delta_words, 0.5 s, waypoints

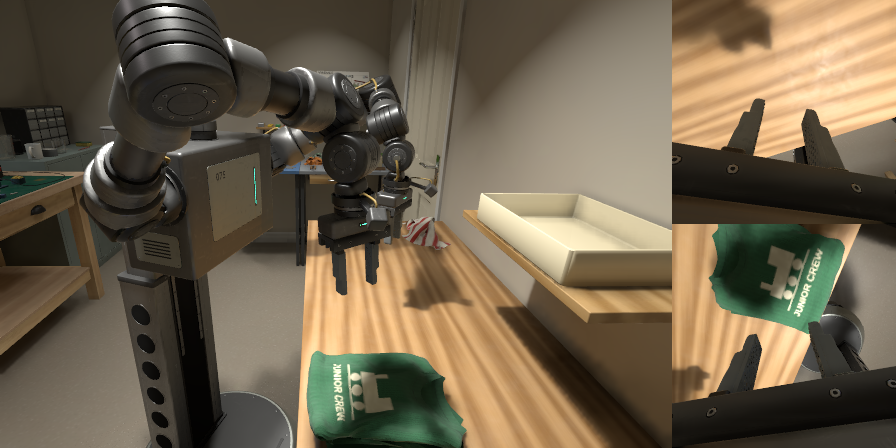R 42 301 549, 7 100 -4, -84 4 -54, 50. L 154 352 884, 0 100 0, -54 0 -84, 40. Base. Camera 566, 1 34 94, 100 -2 0

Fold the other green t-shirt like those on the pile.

R up 1 away 1 tipaway 0 L up 1 away 1 ccw 1 B500500678
